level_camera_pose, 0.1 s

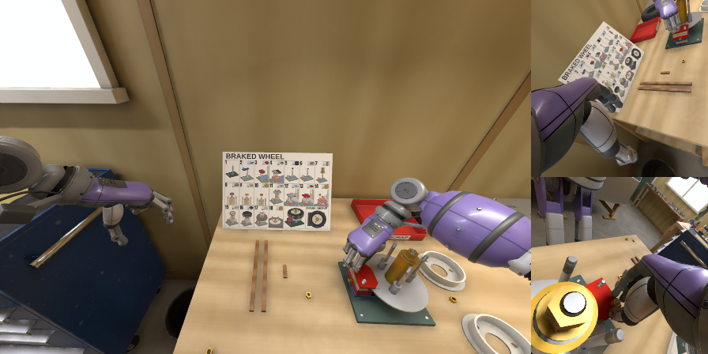R 253 459 278, -2 100 1, -91 -1 -42, 17, tips 15 30 125, 24 63 126, 6 63 125, -10 40 66. L -263 306 268, 0 100 0, -72 0 -69, 75, tips 15 -2 125, 24 -92 126, 7 -92 126, -10 -40 66. Base. Head 1 33. Camera 1374, 0 54 84, 100 0 0
R563615319498600501409499458017t500500500i500500500m500500500r500500500 L434577317500600500428500431075t500500500i500500500m500500500r500500500 B500500500 E500500

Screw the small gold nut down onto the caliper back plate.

R563615320500600500440500420017t500499499r500500499 L434577317500600500428500431074r500500499 E501499
